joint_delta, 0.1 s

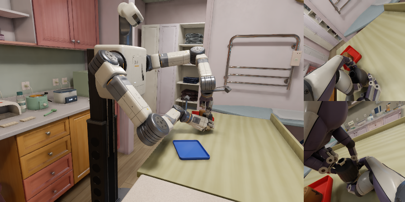R joints 47 12 -91 100 -17 -63 149, 490 176 914, 29 81 -50, 94 -34 0, 48, tips 15 15 124, 24 78 125, 7 78 125, -10 42 56, -22 42 51. L joints 103 24 -120 103 88 -99 166, 492 179 974, 0 0 -100, 1 -100 0, 48, tips 15 -15 124, 25 -78 125, 7 -79 125, -10 -42 56, -22 -42 51. Torso joints 749. Base. Camera 526 -860 1281, -34 91 -23, 93 35 3

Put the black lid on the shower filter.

R500499499497500500500485t502546483i498473493m498477493r500499500l501499500 L506511485543436528436486t505454483i497524494m499524492r500500501l501501501 B500500500
